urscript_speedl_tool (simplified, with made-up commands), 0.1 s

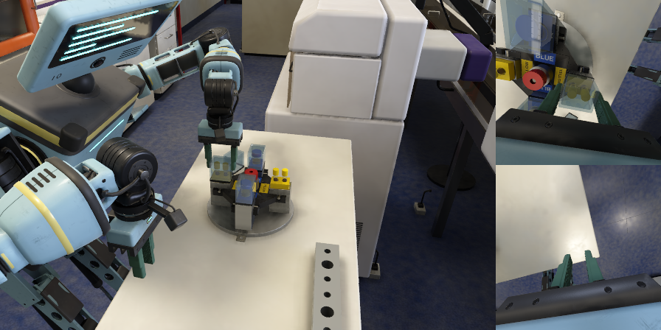R -179 533 536, 0 100 0, -25 0 -97, 25. L -65 585 971, 1 100 0, -98 0 18, 57. Base. Camera 727, 1 52 86, 100 -1 0

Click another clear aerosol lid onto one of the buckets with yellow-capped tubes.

right: speedl(in_tool([0.000, 0.000, 0.000, 0.00, 0.00, 0.00]), a=5)
right: rq_move(197)
left: speedl(in_tool([0.000, 0.000, 0.000, 0.00, 0.00, 0.00]), a=5)
left: rq_move(146)
set_base([0.000, 0.000, 0.00])
